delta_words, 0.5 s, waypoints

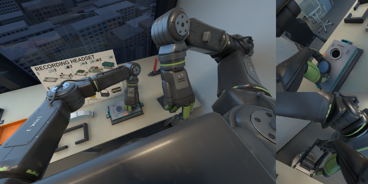R 121 311 143, 0 100 -1, 34 -1 -94, 62, tips 15 8 124, 23 85 125, 6 85 125, -10 40 66, -21 39 60. L -51 552 253, -1 100 0, 7 0 100, 43, tips 17 -15 124, 23 -74 126, 6 -73 125, -10 -42 56, -22 -42 51. Base. Head -20 58. Camera 623, 0 85 53, 100 0 0

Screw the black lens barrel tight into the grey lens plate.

R right 0 tipaway 0 open 1t500500500i500499500m500500500r500500500l500500499 L left 1 cw 20 close 15t495485497i499508499m501506498r500499499l501501501 B500500500
